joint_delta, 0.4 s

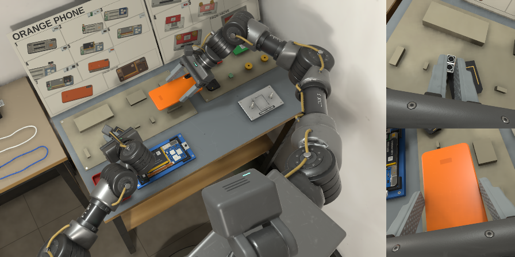R joints 55 57 -55 80 -66 24 -147, 560 -335 84, 17 74 -65, 97 -23 0, 76. L joints 49 1 -78 90 -2 -85 -103, 590 -79 51, 76 -6 -64, -8 -100 0, 11. Torso joints 784. Base. Camera 74 153 1217, 28 -34 -90, -70 -71 5

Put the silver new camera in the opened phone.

R500500500500500500500490 L436528568558461608350489 B500500500
